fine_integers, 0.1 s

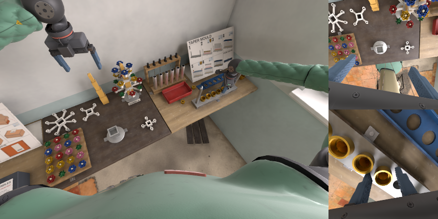R 740 -512 47, 0 0 -100, 96 -28 0, 49. L 588 251 465, 0 0 -100, 0 -100 0, 110. Base. Camera 132 -9 840, 52 -6 -85, -12 -99 0
74008,-51247,4707,-25112,-18872,46,4893,58773,25055,46456,31409,9,-34,11000,0,0,0

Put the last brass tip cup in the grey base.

73929,-51296,5108,-25113,-18874,41,4893,58777,25060,46440,31406,9,-52,11000,-6,-3,-3
